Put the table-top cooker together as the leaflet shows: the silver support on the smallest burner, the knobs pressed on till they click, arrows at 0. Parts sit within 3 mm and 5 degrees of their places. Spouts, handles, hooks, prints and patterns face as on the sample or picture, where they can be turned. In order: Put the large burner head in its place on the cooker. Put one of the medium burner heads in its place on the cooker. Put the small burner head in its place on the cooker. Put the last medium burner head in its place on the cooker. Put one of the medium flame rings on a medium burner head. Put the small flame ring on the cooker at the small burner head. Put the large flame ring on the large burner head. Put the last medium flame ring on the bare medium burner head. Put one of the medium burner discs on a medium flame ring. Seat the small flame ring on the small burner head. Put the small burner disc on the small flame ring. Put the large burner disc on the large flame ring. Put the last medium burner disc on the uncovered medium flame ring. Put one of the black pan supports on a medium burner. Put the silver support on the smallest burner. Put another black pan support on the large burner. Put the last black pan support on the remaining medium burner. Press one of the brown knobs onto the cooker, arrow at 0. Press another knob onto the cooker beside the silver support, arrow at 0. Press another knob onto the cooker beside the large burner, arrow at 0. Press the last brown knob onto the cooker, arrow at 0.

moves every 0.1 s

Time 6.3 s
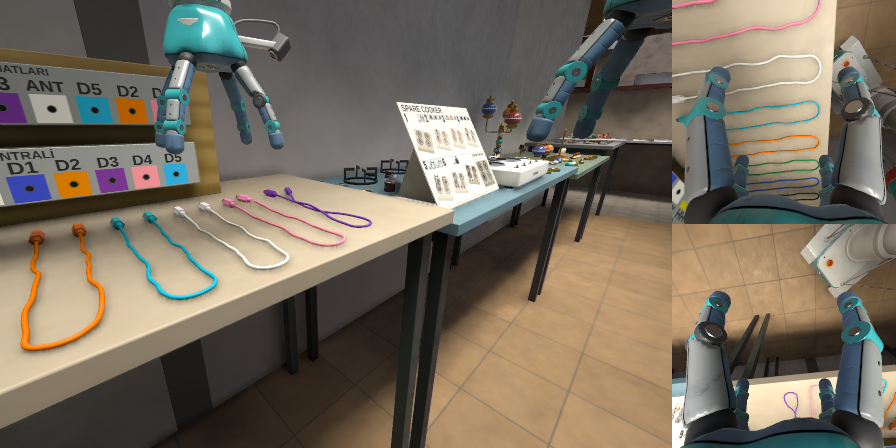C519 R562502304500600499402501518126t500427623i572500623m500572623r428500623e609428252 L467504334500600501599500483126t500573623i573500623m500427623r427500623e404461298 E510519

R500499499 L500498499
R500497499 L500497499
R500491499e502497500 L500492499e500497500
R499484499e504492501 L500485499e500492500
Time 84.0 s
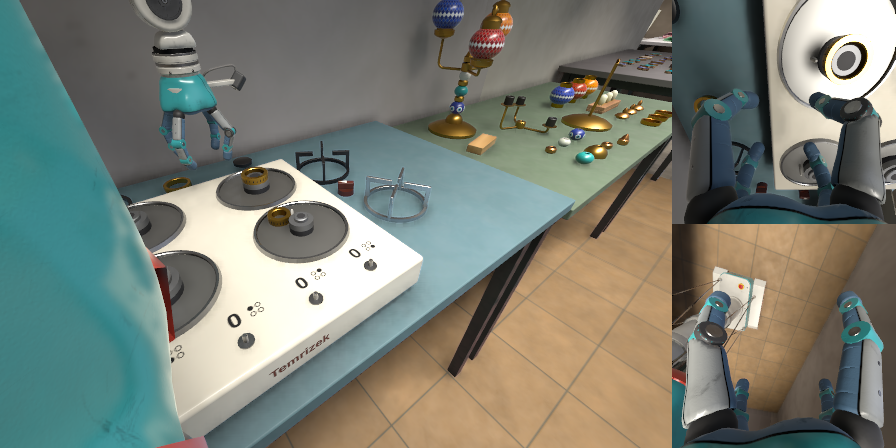C538 R603499185500600500515500401126t500427623i572500623m500572623r428500623e593442113 L444552366500600500599500488070t500542623i542500623m500458623r458500623e405448332 E552538

L457508531
L458511530
L459513530
L460517529
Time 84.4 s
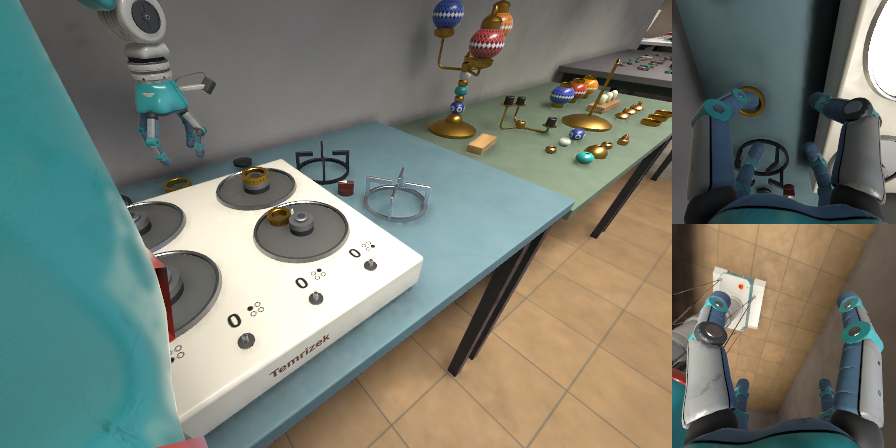C538 R603499185500600500515500401126t500427623i572500623m500572623r428500623e593442113 L423558381500600499599500488071t500542623i542500623m500458623r458500623e405453333 E552538

L463521527
L472526520
L481528512
L491518506e505518504
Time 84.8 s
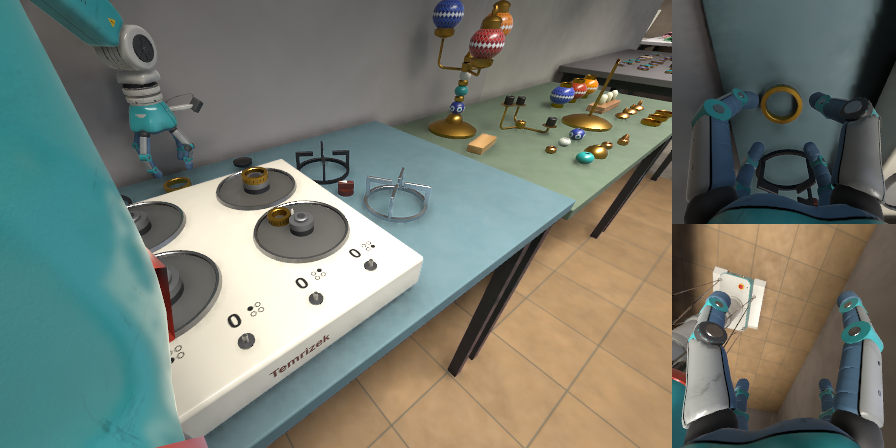C538 R603499185500600500515500401126t500427623i572500623m500572623r428500623e593442113 L412570389500600499599500488071t500542623i542500623m500458623r458500623e406466336 E552538

hold
hold
hold
L500506500
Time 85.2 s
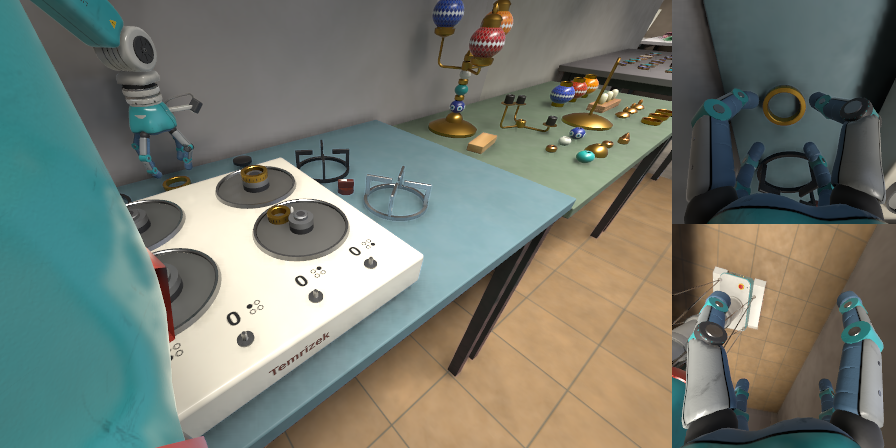C538 R603498185500600500515500401126t500427623i572500623m500572623r428500623e593442113 L412569390500600500599500488071t500542623i542500623m500458623r458500623e407467337 E552538

L501513500
L501519500
L500521499t500497501i497500500m500502501r502500501
L500517499501500500500t500493499i489500498m500510499r510500499
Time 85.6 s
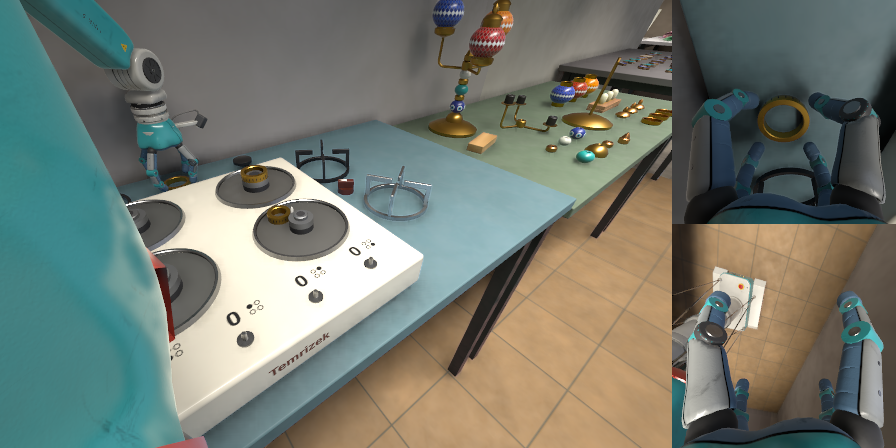C538 R603498185500600500515500401126t500427623i572500623m500572623r428500623e593442113 L413578389500600500599500488068t500541623i541500623m500459623r459500623e408474337 E552538

L500511500t500498500i498500500m500502500r502500500
L500505500
hold
hold
Lt500496500i496500500m500504500r504500500
